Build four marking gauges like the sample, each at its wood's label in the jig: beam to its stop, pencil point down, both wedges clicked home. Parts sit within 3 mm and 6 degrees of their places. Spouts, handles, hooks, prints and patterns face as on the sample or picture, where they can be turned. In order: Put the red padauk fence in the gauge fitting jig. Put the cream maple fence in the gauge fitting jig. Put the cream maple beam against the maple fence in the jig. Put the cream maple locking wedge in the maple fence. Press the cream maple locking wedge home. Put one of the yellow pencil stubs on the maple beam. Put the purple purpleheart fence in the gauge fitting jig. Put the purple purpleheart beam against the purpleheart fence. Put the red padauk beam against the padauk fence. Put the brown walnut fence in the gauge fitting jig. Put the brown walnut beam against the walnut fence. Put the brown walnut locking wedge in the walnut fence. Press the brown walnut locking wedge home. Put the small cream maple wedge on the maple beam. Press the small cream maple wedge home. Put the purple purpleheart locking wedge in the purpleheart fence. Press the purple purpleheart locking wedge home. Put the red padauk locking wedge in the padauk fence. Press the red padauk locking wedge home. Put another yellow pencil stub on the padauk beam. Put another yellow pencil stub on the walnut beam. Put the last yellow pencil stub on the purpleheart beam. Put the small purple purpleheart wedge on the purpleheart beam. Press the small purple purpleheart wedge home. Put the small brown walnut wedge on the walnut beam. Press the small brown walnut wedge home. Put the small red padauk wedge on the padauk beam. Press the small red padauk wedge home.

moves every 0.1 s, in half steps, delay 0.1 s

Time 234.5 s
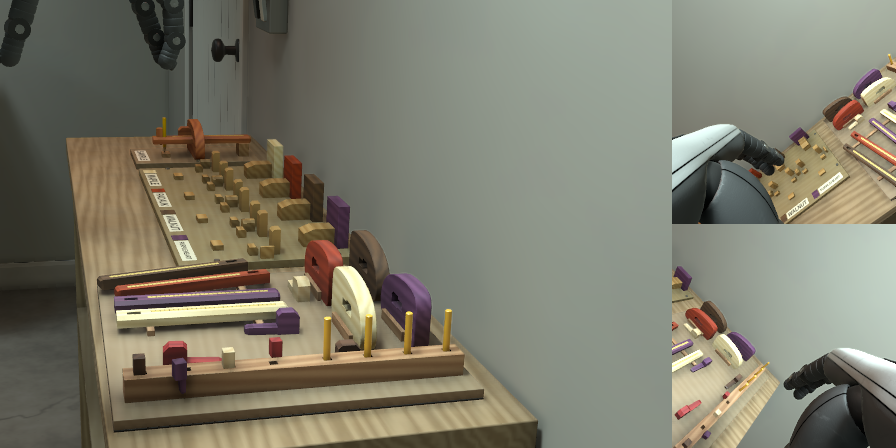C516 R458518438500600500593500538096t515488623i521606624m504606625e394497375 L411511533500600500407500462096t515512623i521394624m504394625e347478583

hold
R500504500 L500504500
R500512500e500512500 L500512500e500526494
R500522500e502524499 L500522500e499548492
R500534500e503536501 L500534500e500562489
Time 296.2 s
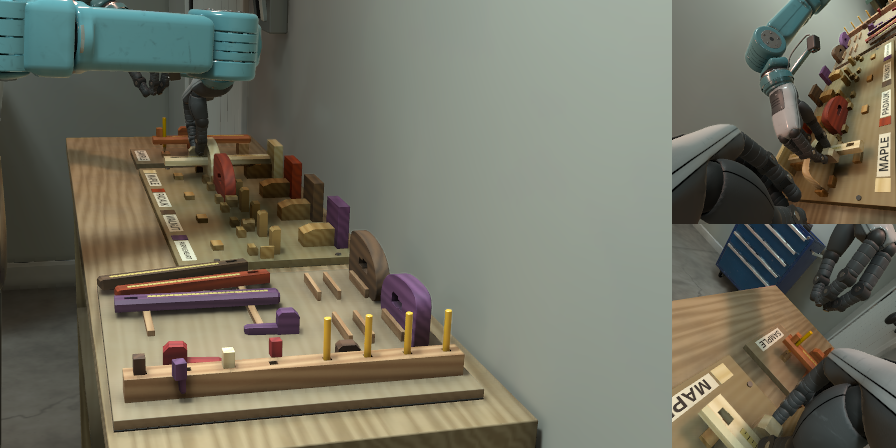C516 R445584661499600501459499591009t516530624i516562626m506545564e467530569 L420564687524596488415526545005t515463624i521444625m504443625e329542675

Rt499500500i499502500m500497505
Rm500499504
hold
Rt499500500m500500502
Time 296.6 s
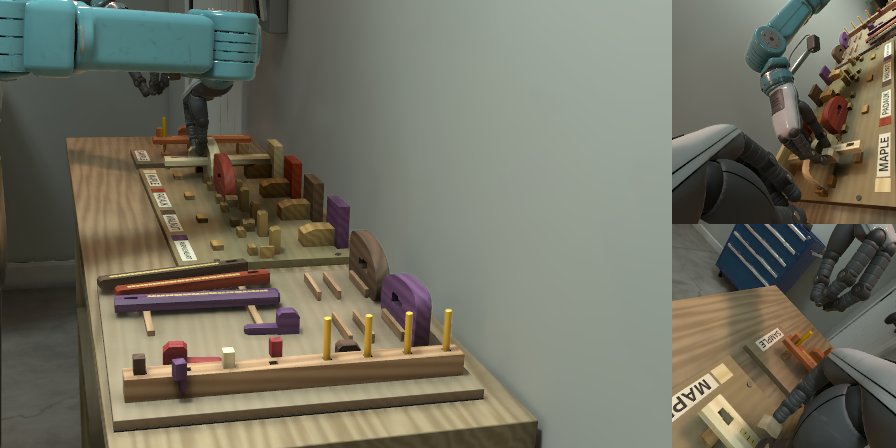C516 R445584661499600501459499591010t516529625i515564626m506543568e467530569 L420564687524596488415526545005t515463624i521444625m504443625e329542675

Rm500500502
Rm500500502
R495500498500502500500m500500502
R485498495502508499500m500500502
R474498496503514501500m500500502
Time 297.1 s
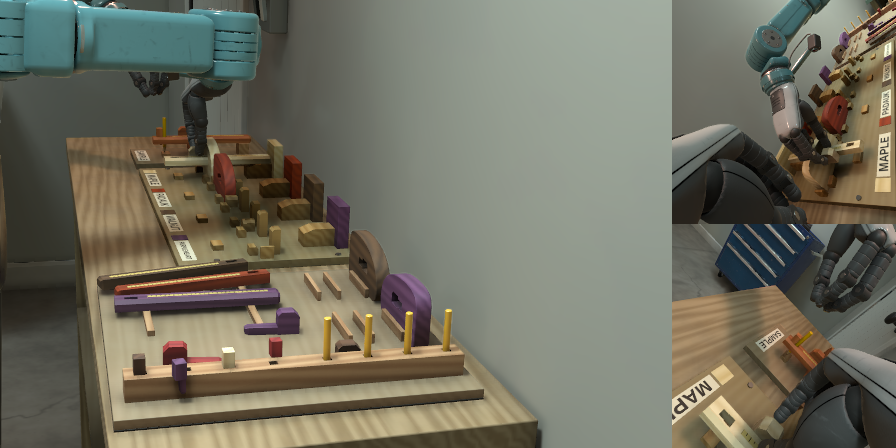C516 R444584661499600501461499592010t515529625i515564626m507543571e468529568 L420564687524596488415526545005t515463624i521444625m504443625e329542675

R465498499503518501500m500500502
R466500508503514501500m500500502
R475506519
R490514522502502499500
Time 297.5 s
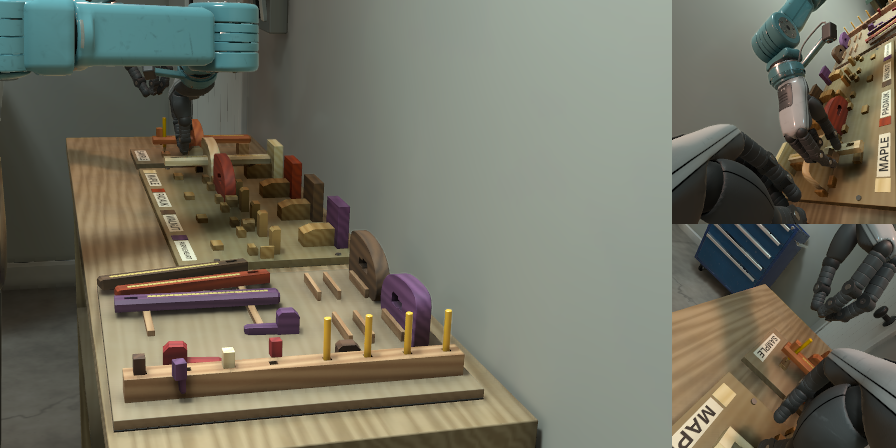C516 R438584662499600503470497595010t515529625i515564626m507543574e467528569 L420564687524596488415526545005t515463624i521444625m504443625e329542675

R499520513
R506516504
R510510502
R515502505
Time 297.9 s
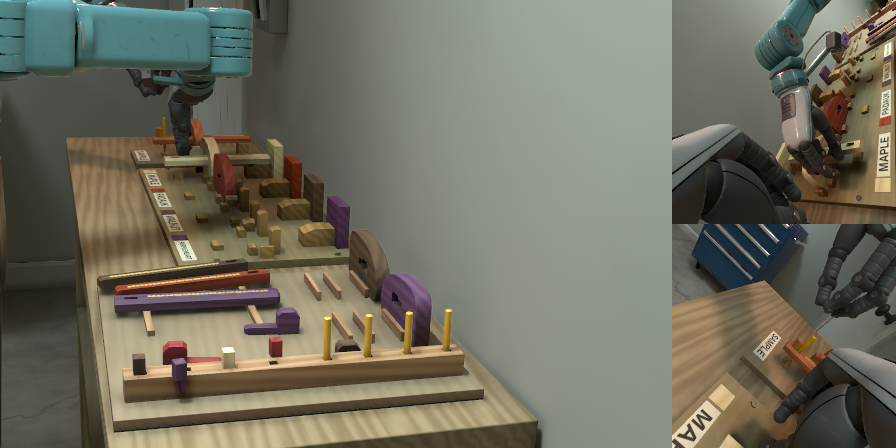C516 R438587664499600504470496595010t515529625i515564626m507543574e465530571 L420564687524596488415526545005t515463624i521444625m504443625e329542675

R518500508
R520500507
R522500506
R526502506500500500500t496501500
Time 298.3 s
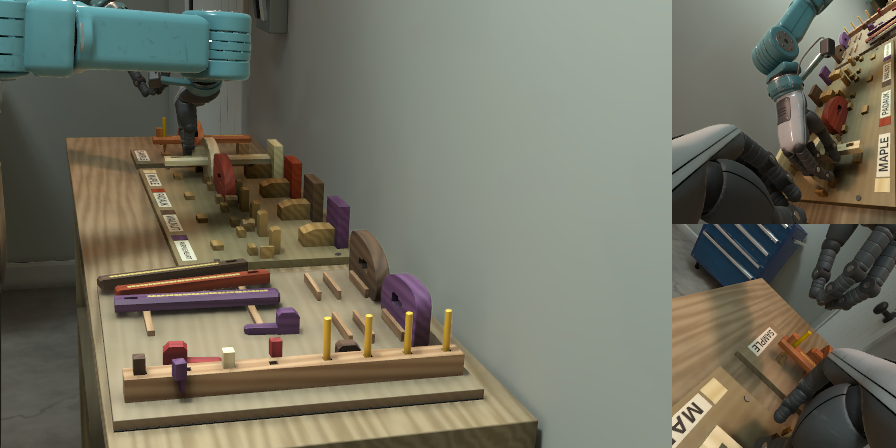C516 R441587665499600504470496595010t521529625i515564626m507543574e465531571 L419564687524596488415526545005t515463624i521444625m504443625e329542675

R532502508t493501500
R534504508t489501500
R535504507t487501499
R535504507t482501499
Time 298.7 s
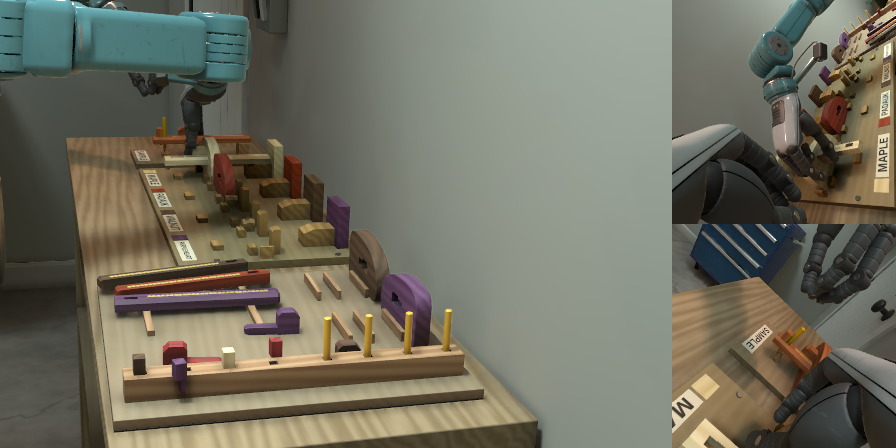C516 R443587666498600503470497595010t529529625i515564626m507543574e464532572 L419564687524596488415527545005t515463624i521444625m504443625e329542675

R531504507
Rt477502499
Rt475503499
Rt473504498
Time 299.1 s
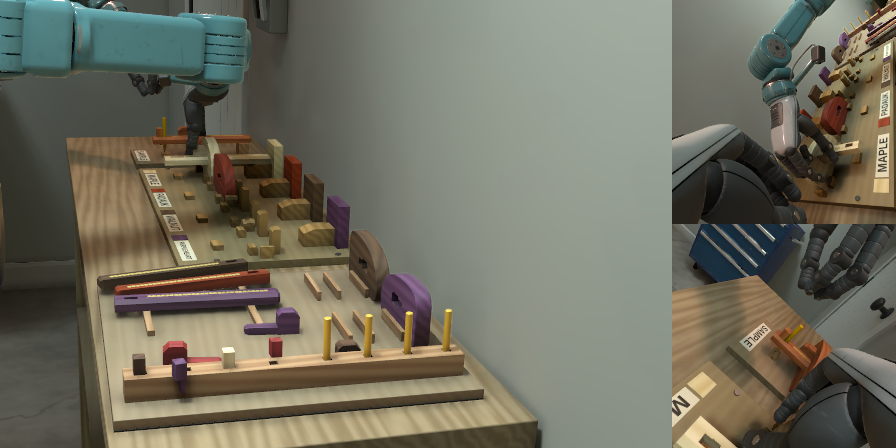C516 R444587667498600503470496595011t530527624i515564626m507543574e464532572 L419564687524596488415527545005t515463624i521444625m504443625e329542675

Rt471505497
Rt469505497
Rt469506496
Rt469506496
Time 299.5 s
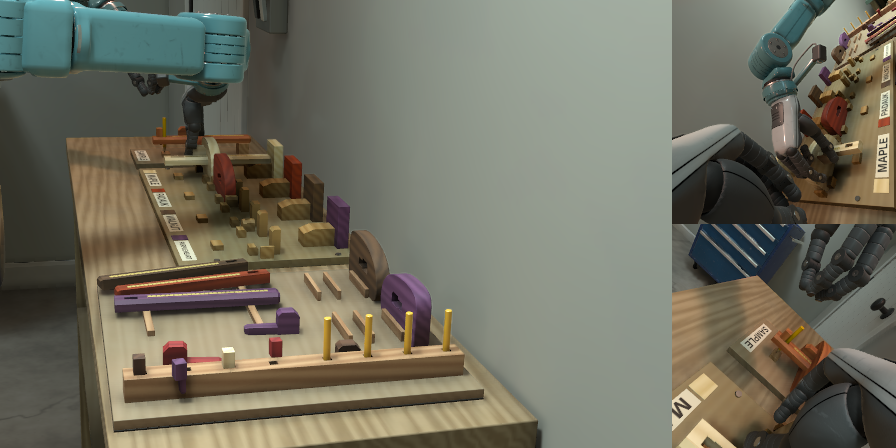C516 R443587666498600503471496596011t527527624i515564626m507543574e464532572 L419564687524596488415527545005t515463624i521444625m504443625e329542675

Rt471506497
Rt471506496
Rt470506496
R532502504t469506496
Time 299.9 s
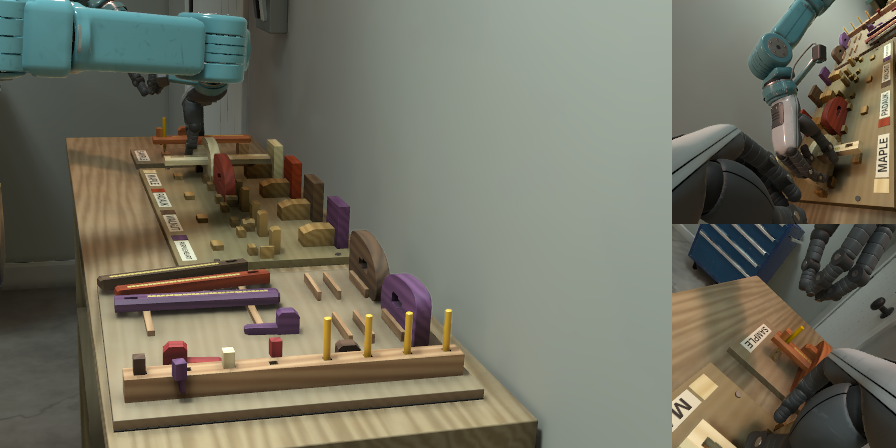C516 R443587666497600503471497596011t527528624i515564626m507543574e464532572 L419564687524596488415527545005t515463624i521444625m504443625e329542675

R525502503t469506496e503492497
R514502498t469506496
R501502493t469506495
R487502490
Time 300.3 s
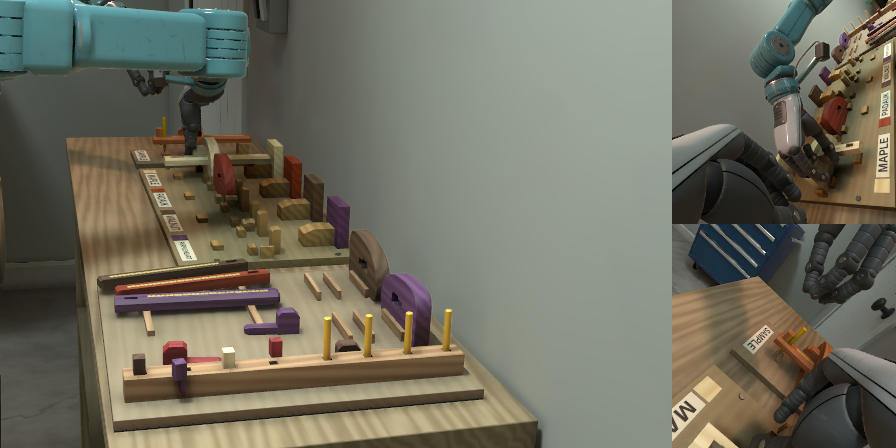C516 R441587665498600503471497596009t518529624i515564626m507543574e465530572 L419564687524596488415527545005t515463624i521444625m504443625e329542675

R478500490t474505495
R474494489t481504495
R478486494t486503496
R485480495t492502497
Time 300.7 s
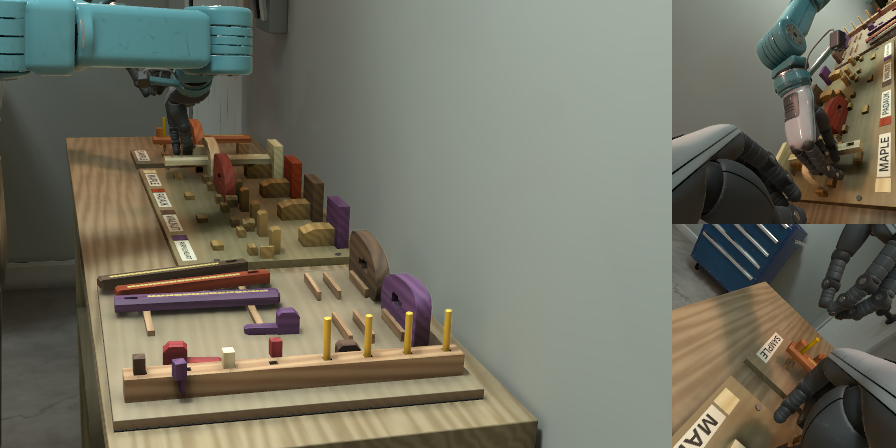C516 R435586663499600503471496595005t497533620i515564626m507543574e466529571 L420564687524596488415526545005t515463624i521444625m504443625e329542675

Rt499500500
Rt505498502
Rt515496504
Rt516496504
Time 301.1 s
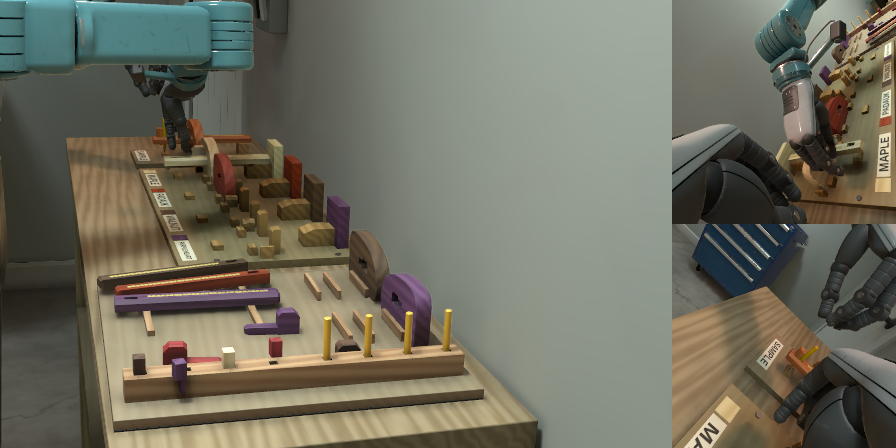C516 R435584663499600504470496595007t501532622i515564626m507543574e466528571 L420564687524596488415526545005t515463624i521444625m504443625e329542675

Rt514498503
R498478501t508499501
R498450501
R500434500e502460499
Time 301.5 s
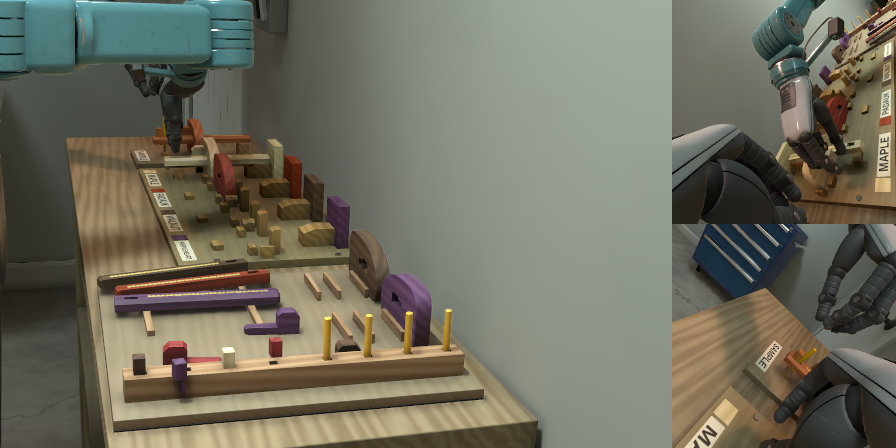C516 R434580663499600504470496595009t515530624i515564626m507543574e466525571 L420564687524596488415526545005t515463624i521444625m504443625e329542675

R499440498
R500460500
hold
hold
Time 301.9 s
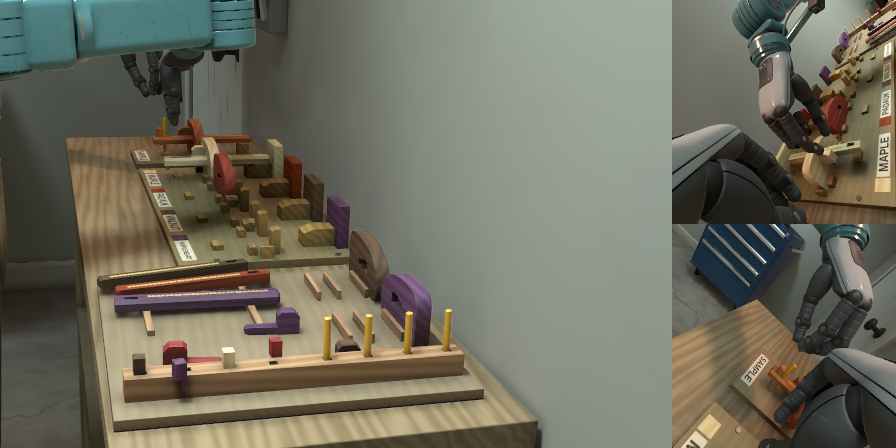C516 R434571663499600504470496595009t515529624i515564626m507543574e466520570 L420564687524596488415526545005t515463624i521444625m504443625e329542675

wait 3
Rt500498500i500504500m499500502
Rt500488502i501515502m499502515
Rt500473502i503528502m498520539
Rt500465499i507533499m499543546
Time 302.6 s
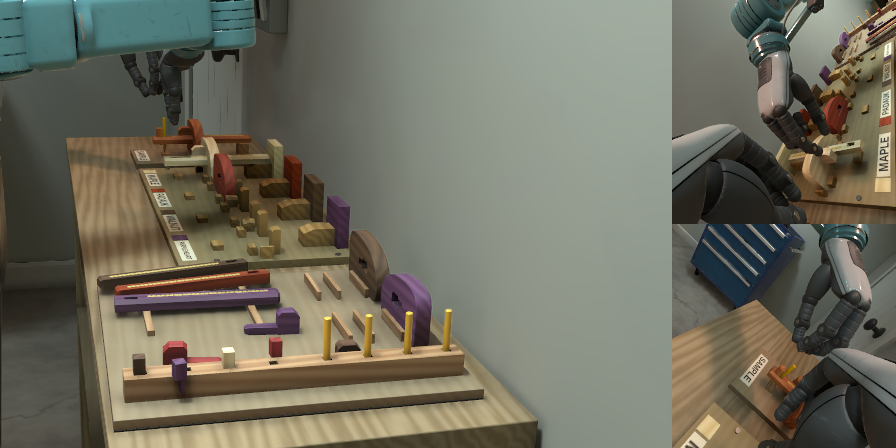C516 R434571663499600504470496595022t515522626i516574627m506543584e466520570 L420564687524596488415526545005t515463624i521444625m504443625e329542675

Rt500471496i507525496m500553532
Rt500483497i506514497m502542513
Rm502525501
Ri501503499
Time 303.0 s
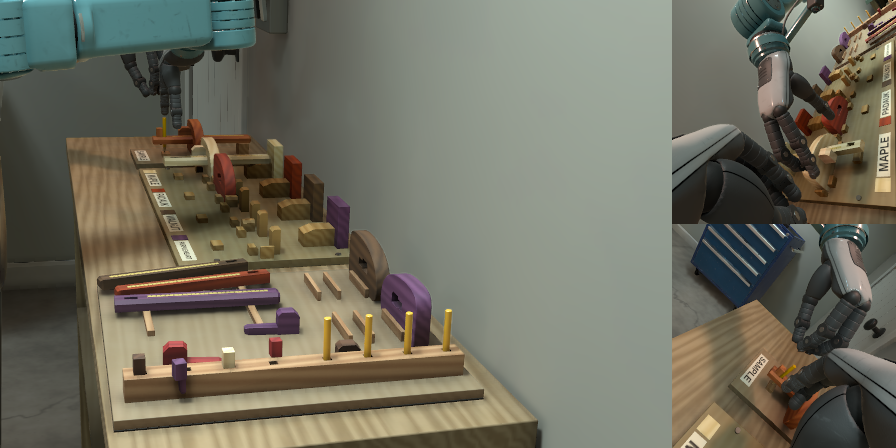C516 R434571663499600504470496595096t515489623i523604625m506599626e466520570 L420564687524596488415526545005t515463624i521444625m504443625e329542675

hold
Rm500501500
hold
R503500492t500510501i500495501m500493500
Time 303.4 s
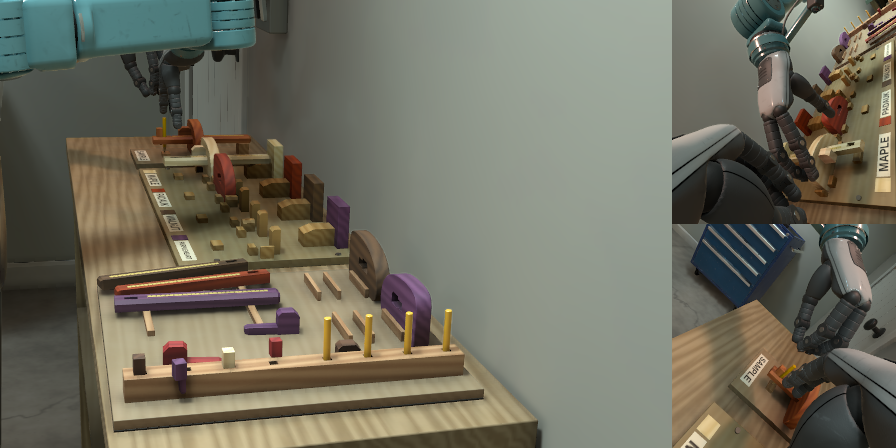C516 R434571663499600504470496595096t515488623i524606624m507606625e466520570 L420564687524596488415526545005t515463624i521444625m504443625e329542675

R507500480500502500500t500516501i500489501m500488500
R517500458500504500500t500515501i500487501m500488500
R525502431500506500500t500512500i500488500m500488500
R533502408500508500500t500513500i500489500m500488500
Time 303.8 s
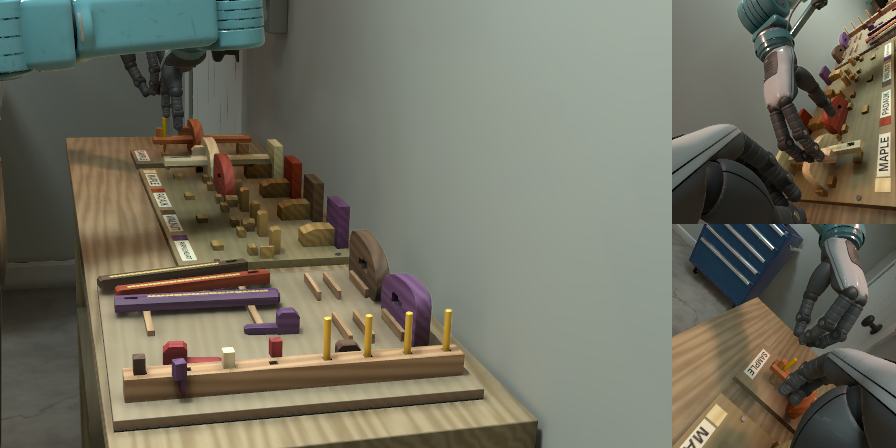C516 R437571655499600504472496596072t515505624i524591626m506592625e472519563 L420564687524596488415526545005t515463624i521444625m504443625e329542675

R539502395498510501500t500513500i500489500m500488500e552484402
R541502390498510501500t500513500i500489500m500488500
R540502388498510501500t500510500i500489500m500488500
R541504385498510501500t500509500i500488500m500488500
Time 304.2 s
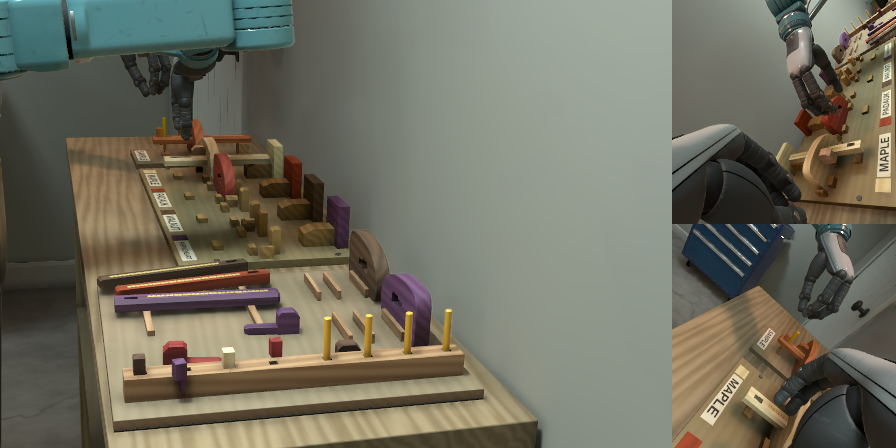C516 R445572632499600504479496598042t515520624i524577626m506577625e482518541 L420564687524596488415527545005t515463624i521444625m504443625e329542675

R542502387500508500500t500509500i500487500m500488500
R542502387500508500500t500501500i500498500m500499500e512500378
R542504387498510501500t501506499i500497499m500497499
R542504387498510501500t500503500i500497500m500497500
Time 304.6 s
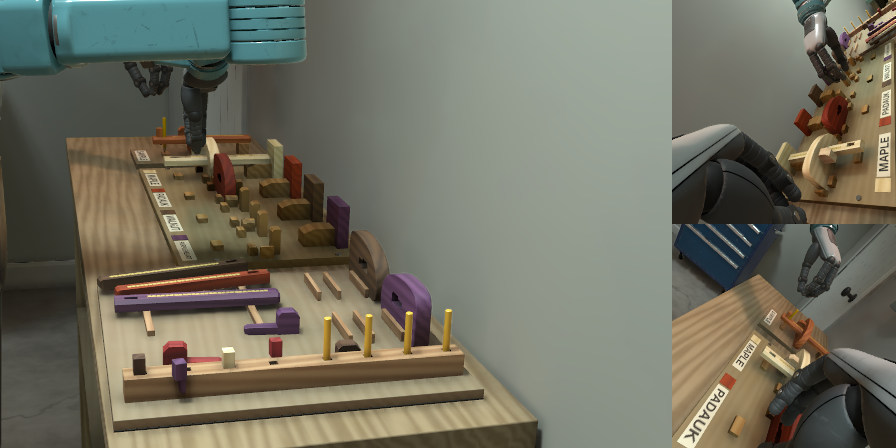C516 R454572609499600504486495599027t515527624i524569625m506569625e485519516 L420564687524596488415526545005t515463624i521444625m504443625e329542675

R542502387497510499500t500502500i500496500m500497500
R542502387497510499500i500499500
R540502388498510501500t500501500i500499500m500499500
R540504388498510501500t500506499i500497499m500497499
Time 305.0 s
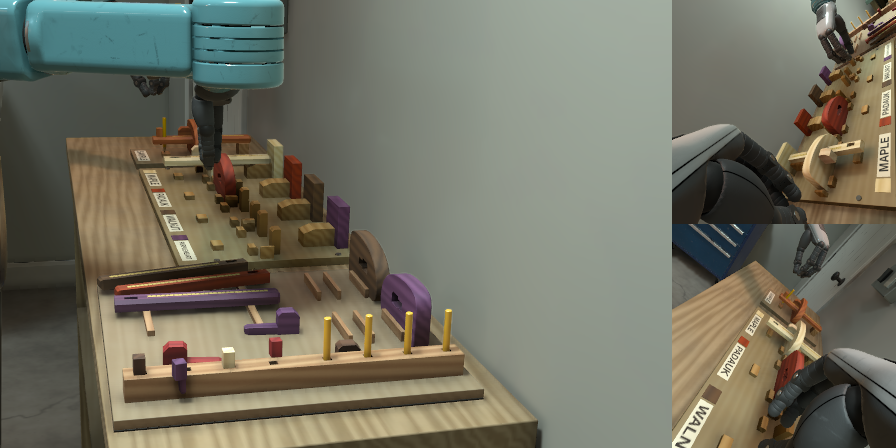C516 R462573585500600504493496600021t515529624i524565625m506565625e478522488 L420564687524596488415527545005t515463624i521444625m504443625e329542675

R542504387498508501500t500501500i500499500m500499500
R542502387498508501500t500499500
R542502387498510501500e413520402
R540502388497510499500e408524415
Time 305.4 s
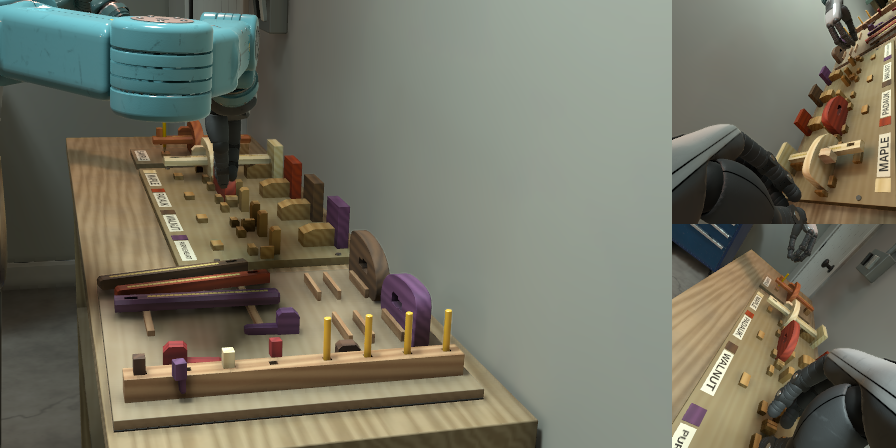C516 R471573562500600504500496600019t515530624i524564625m506564625e461526465 L420564687524596488415527545005t515463624i521444625m504443625e329542675

R541504390499510498500e408528430
R543504389500510500500
R542504387498510501500
R542504387498510501500
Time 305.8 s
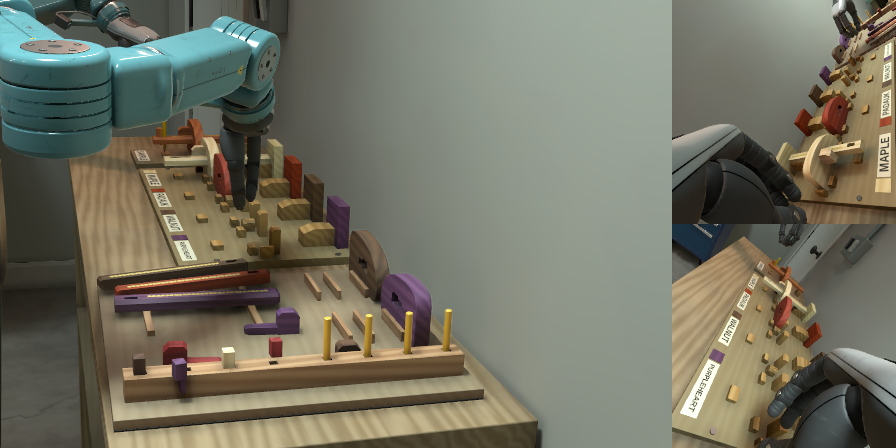C516 R479574538500600504507496600019t515530624i524564625m506564625e442531452 L420564687524596488415526545005t515463624i521444625m504443625e329541675

R543502389498510501500e435516475
R542502387498510501500e445516482
R540502388499510498500e454518489
R541502390499510498500
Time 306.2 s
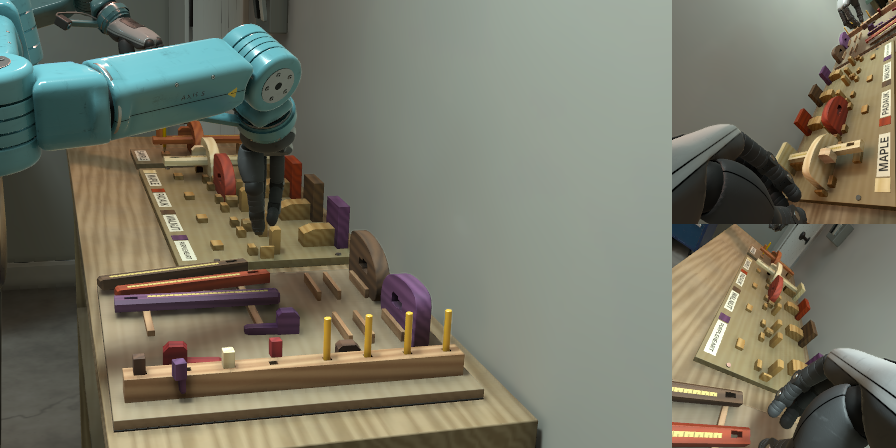C516 R488574515501600504514496599019t515530624i524564625m506564625e429534448 L420564687524596488415526545005t515463624i521444625m504443625e329542675

R541502390498510501500
R542502387498510501500
R542504387498510501500
R540504388497510499500
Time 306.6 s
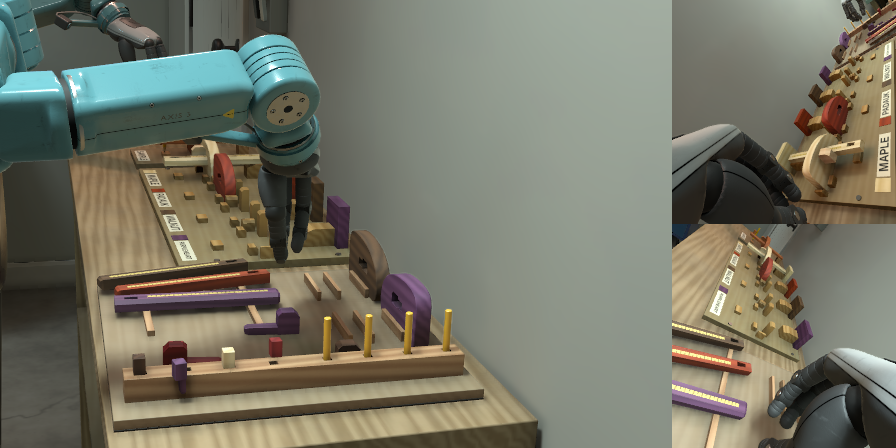C516 R496575492500600504521496598019t515530624i524564625m506564625e426534447 L420564687524596488415526545005t515463624i521444625m504443625e329542675

R541502390497510499500e517502504
R540502392497510499500
R538504400498508501500
R531504420498506501500
